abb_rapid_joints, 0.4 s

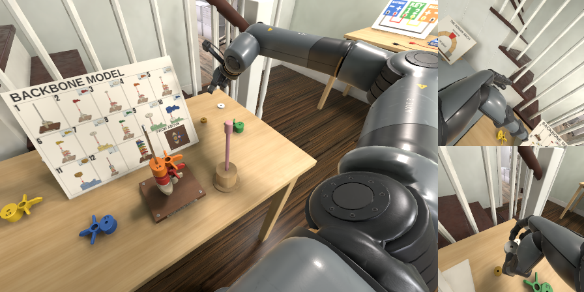R joints 56 94 -54 91 -105 52 -94, 648 -402 905, 38 36 -85, 60 -80 -7, 15, tips 17 24 108, 26 67 109, 6 44 66, -13 42 59. L joints 2 58 61 132 84 -84 94, 432 419 1182, 62 -73 -28, -74 -67 10, 96, tips 17 13 122, 29 -106 123, 6 -107 125, -18 -107 121. Torso joints 494. Base. Head -36 45. Camera 116 -48 1251, 57 -41 -71, -59 -81 0
T_ROB_R: MoveAbsJ [55.8,93.6,-53.5,90.8,-105.0,52.0,-94.5], vmax, fine, tool0;
T_ROB_R: g_MoveTo 15.5;
T_ROB_R: Set_thumb [17.2,23.8,107.7];
T_ROB_R: Set_index [25.8,67.4,109.4];
T_ROB_R: Set_middle [5.6,44.1,65.8];
T_ROB_R: Set_ring [-13.4,41.5,58.6];
T_ROB_L: MoveAbsJ [1.6,58.1,60.8,131.6,83.7,-84.0,93.6], vmax, fine, tool0;
T_ROB_L: g_MoveTo 96.0;
T_ROB_L: Set_thumb [16.8,12.6,122.0];
T_ROB_L: Set_index [29.1,-106.0,123.5];
T_ROB_L: Set_middle [5.6,-106.9,124.6];
T_ROB_L: Set_ring [-18.0,-107.0,121.0];
Set_torso [493.9];
Set_base [0.0,0.0,0.0];
Set_head [-36.0,45.3];

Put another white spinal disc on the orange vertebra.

T_ROB_R: MoveAbsJ [53.9,105.9,-49.8,105.2,-90.5,49.0,-104.6], vmax, fine, tool0;
T_ROB_R: g_MoveTo 0.6;
T_ROB_R: Set_thumb [17.6,26.2,106.5];
T_ROB_R: Set_index [25.8,61.6,107.2];
T_ROB_R: Set_middle [5.6,44.1,65.7];
T_ROB_R: Set_ring [-13.4,42.5,58.4];
Set_base [0.2,0.0,0.0];
